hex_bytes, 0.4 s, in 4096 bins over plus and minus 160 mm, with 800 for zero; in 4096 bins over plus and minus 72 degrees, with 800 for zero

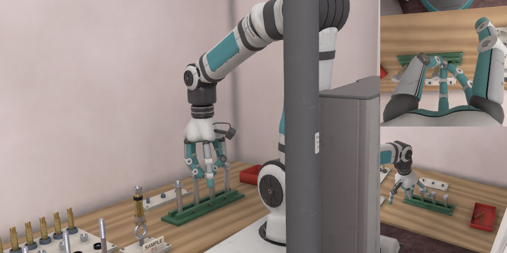R 20 380 1225, 0 100 0, -98 0 22, 15, tips 0 -15 146, 90 -29 144, 9 12 146, -10 13 147, -88 -29 145. Camera 1337, -1 20 98, 100 5 0

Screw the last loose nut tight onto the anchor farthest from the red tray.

7D592F80280A8062EFFF780080D800800800800800800800800800800800800800
